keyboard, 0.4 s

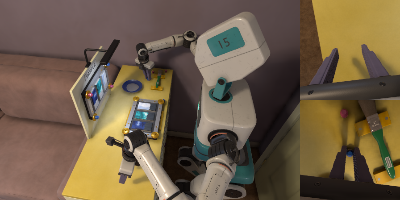R -15 866 1126, 15 97 19, 77 0 -64, 17. L -111 801 390, -24 97 4, 17 0 99, 56. Base. Camera 884, 0 69 72, 100 0 0

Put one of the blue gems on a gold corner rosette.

R> r10 x17
